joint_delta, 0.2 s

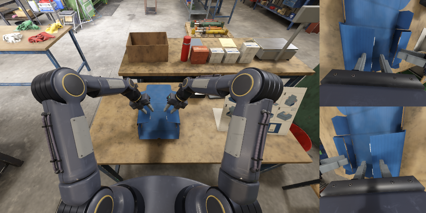R joints -7 47 0 85 9 48 0, 536 -56 117, -1 45 -89, 1 -89 -45, 37. L joints -6 46 -1 87 11 47 -1, 535 67 118, 0 -45 -89, 2 -89 45, 38. Torso joints 528. Base. Head 0 50. Camera 52 0 738, 64 0 -77, 0 -100 0

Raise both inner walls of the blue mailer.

R474464464490462551530503 L472464463492460547532501 B500500500
